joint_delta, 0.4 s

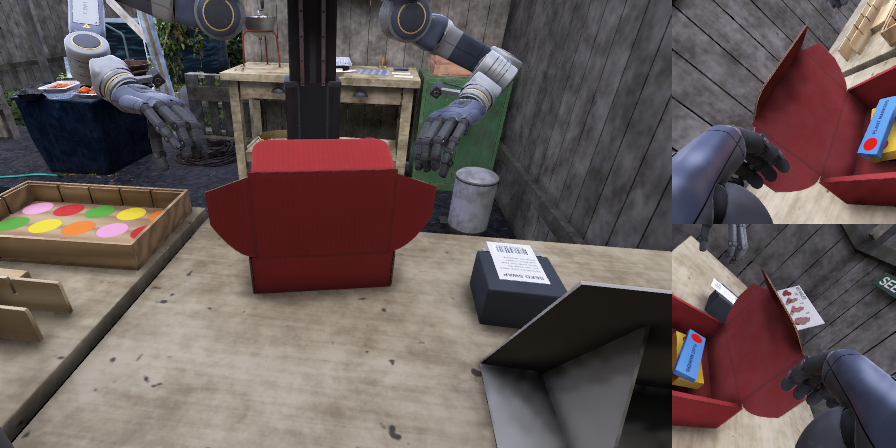R joints 87 103 -116 109 -4 31 71, 432 -248 216, 34 27 -90, 43 80 41, 78, tips 15 0 124, 21 93 125, 4 93 125, -13 94 122, -28 95 107. L joints 94 66 -99 117 95 -38 -45, 432 202 190, 36 -22 -91, -54 74 -40, 63, tips 15 -8 124, 21 -86 126, 4 -86 125, -12 -86 121, -28 -88 109. Torso joints 588. Base. Camera 1084 -46 445, -87 9 -49, 9 100 2

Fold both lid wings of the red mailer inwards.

R500501500500500501500501t500500500i500500500m500500500r500500500l500500500 L506493616410671328317499t500500500i500499500m500500500r500501500l500500500 B500500500
